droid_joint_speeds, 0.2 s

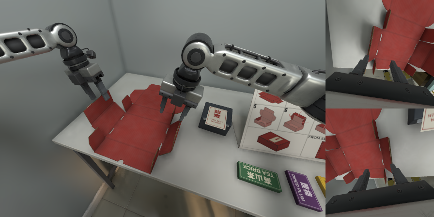R joints 82 24 -76 103 85 -90 92, 421 -13 165, 6 21 -98, -26 -94 -22, 59. L joints 100 51 -100 82 109 -85 15, 497 268 164, -6 -21 -98, -26 -94 22, 60. Torso joints 369. Base. Head 3 43. Camera 122 4 467, 73 4 -69, 5 -100 0

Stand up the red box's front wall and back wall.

[0.04, 0.00, 0.02, 0.01, 0.04, -0.09, 0.02, 0.46, 0.04, -0.01, 0.02, -0.01, -0.05, -0.06, 0.01, 0.45, 0.000, 0.000, 0.000, 0.00, 0.00, 0.00]
